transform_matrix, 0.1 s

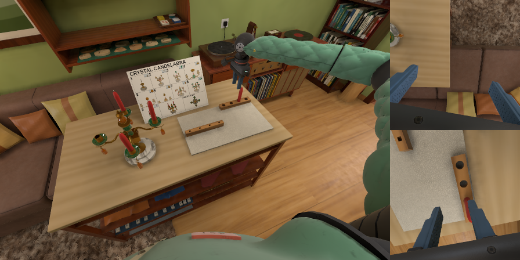R 830 -395 188, 0 0 -100, 98 18 0, 40. L 539 597 556, 0 0 -100, 0 100 0, 110. Base. Head -9 50. Camera 137 -69 706, 63 -8 -78, -16 -99 -4
right matrix: -0.180 0.984 -0.003 0.830 0.984 0.180 0.000 -0.395 0.000 -0.003 -1.000 0.188; gripper: 0.040
left matrix: -1.000 -0.001 -0.002 0.539 -0.001 1.000 0.001 0.597 0.002 0.001 -1.000 0.556; gripper: 0.110
base: 0.000 0.000 0.000
head: -0.163 0.875

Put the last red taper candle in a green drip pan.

right matrix: -0.179 0.984 -0.001 0.854 0.984 0.179 -0.009 -0.433 -0.009 -0.003 -1.000 0.174
left matrix: -1.000 -0.005 -0.001 0.537 -0.005 1.000 0.000 0.600 0.001 0.000 -1.000 0.557
